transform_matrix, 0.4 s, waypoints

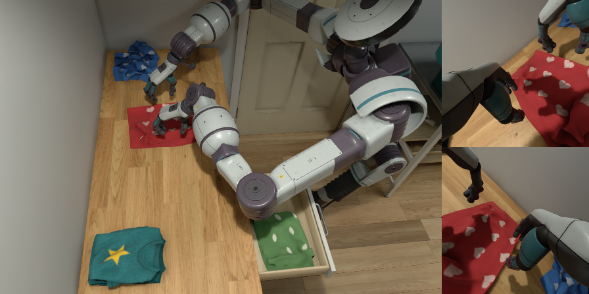R 789 -277 890, 0 0 -100, 94 33 0, 58, tips 21 19 153, 30 97 155, 6 98 154. L 752 -70 891, 0 0 -100, -99 16 0, 58, tips 21 -19 153, 30 -97 155, 6 -97 154. Base. Camera 719 898 2019, -11 -60 -79, -99 11 5
right matrix: -0.333 0.943 -0.004 0.789 0.943 0.333 0.001 -0.277 0.003 -0.004 -1.000 0.890; gripper: 0.058; thumb: 0.021 0.019 0.153; index: 0.030 0.097 0.155; middle: 0.006 0.098 0.154
left matrix: -0.161 -0.987 -0.001 0.752 -0.987 0.161 0.001 -0.070 -0.001 0.001 -1.000 0.891; gripper: 0.058; thumb: 0.021 -0.019 0.153; index: 0.030 -0.097 0.155; middle: 0.006 -0.097 0.154
base: 0.000 0.000 0.000

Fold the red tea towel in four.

right matrix: -0.333 0.943 -0.005 0.788 0.943 0.333 0.001 -0.276 0.003 -0.004 -1.000 0.840
left matrix: -0.182 -0.983 0.018 0.771 -0.983 0.182 -0.003 -0.082 -0.001 -0.018 -1.000 0.840; thumb: 0.022 -0.019 0.153
